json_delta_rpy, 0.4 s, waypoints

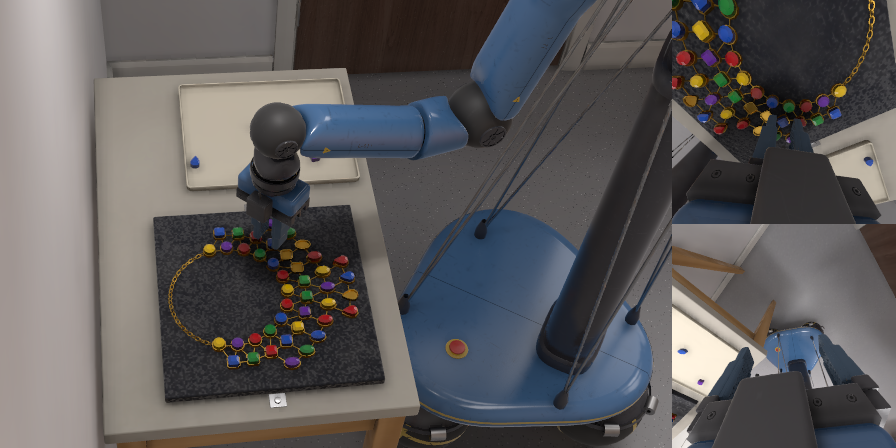R 532 11 141, 0 0 -100, 0 -100 0, 94. L 358 513 58, 0 1 -100, 99 -11 0, 22. Base. Camera -69 1438 1387, 21 -58 -79, -90 -44 9

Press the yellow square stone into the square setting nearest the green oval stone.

{"right": {"position": {"x": 0.0, "y": -0.1, "z": -0.1}}, "left": {"position": {"x": 82.9, "y": -106.3, "z": -8.6}, "rotation": {"roll": -0.4, "pitch": 0.0, "yaw": 3.3}}, "base": {"forward": -0.1, "left": 0.0, "turn_left": 0.0}}
